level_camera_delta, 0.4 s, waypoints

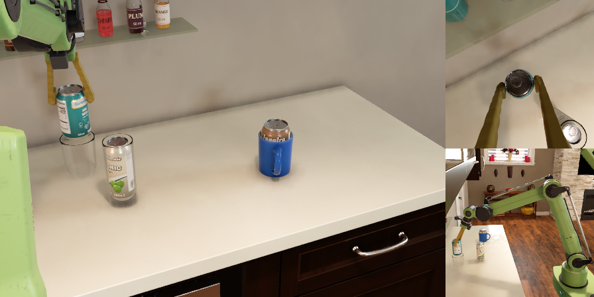R -340 550 1242, -6 90 43, 99 0 14, 64. Camera 747, 0 48 88, 100 1 0

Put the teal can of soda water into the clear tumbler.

R500541499500500500489
